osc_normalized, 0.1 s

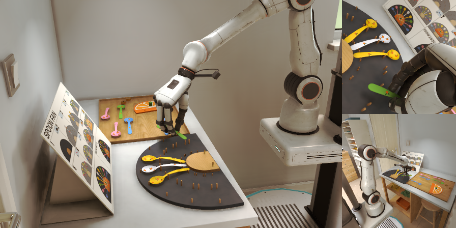R 596 103 74, 0 -2 -100, 84 55 -1, 7, tips 21 52 176, 34 80 178, 9 81 178, -14 60 80, -31 60 73. Base. Camera 732 1252 627, -10 -91 -39, -99 12 -2

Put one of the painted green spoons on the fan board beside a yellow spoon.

[0.023, 0.119, -0.012, 0.001, 0.000, 0.096, 1.00, 0.000, 0.000, 0.000, 0.000, 0.000, 0.000, 0.000, 0.000, 0.000, 0.000, 0.000, 0.000, 0.000, 0.000, 0.000, 0.000, 0.000, 0.000]
